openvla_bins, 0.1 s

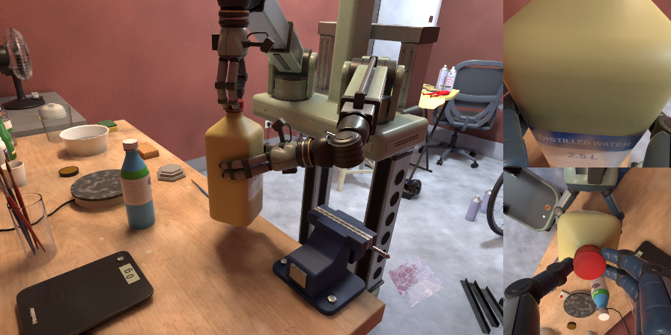R -36 -145 724, -1 91 42, -29 40 -87, 30, tips 0 -22 145, 12 24 146, -12 25 146. L -30 -19 777, -90 7 43, 38 -40 84, 105, tips 0 62 146, 12 -60 147, -12 -60 147. Camera 529, 1 -90 -43

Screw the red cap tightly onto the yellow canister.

129 128 128 129 163 144 31 128 128 128 128 128 128 128 128 128 128 128 128 128 128 128 182 128 128 128 128 128 128 128 128 128
